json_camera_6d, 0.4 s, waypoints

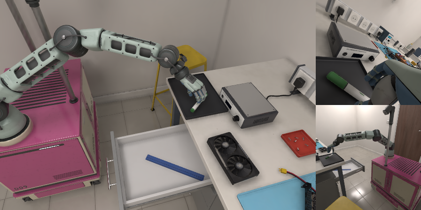R 171 -40 890, 20 70 69, 78 31 -54, 43, tips 12 10 104, 18 65 106, 3 65 106, -11 65 102, -23 67 92. Camera 972, 0 -70 -71
{"arm": {"position": [0.171, -0.040, 0.890], "rotation": [0.590, -0.645, 0.485, 0.782, 0.309, -0.541], "gripper": 0.043, "thumb": [0.012, 0.010, 0.104], "index": [0.018, 0.065, 0.106], "middle": [0.003, 0.065, 0.106], "ring": [-0.011, 0.065, 0.102], "little": [-0.023, 0.067, 0.092]}}

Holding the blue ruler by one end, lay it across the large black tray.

{"arm": {"position": [0.126, -0.036, 0.868], "rotation": [0.717, -0.577, 0.391, 0.668, 0.408, -0.622], "gripper": 0.043, "thumb": [0.012, 0.012, 0.104], "index": [0.018, 0.067, 0.106], "middle": [0.003, 0.067, 0.106], "ring": [-0.011, 0.067, 0.102], "little": [-0.023, 0.068, 0.092]}}
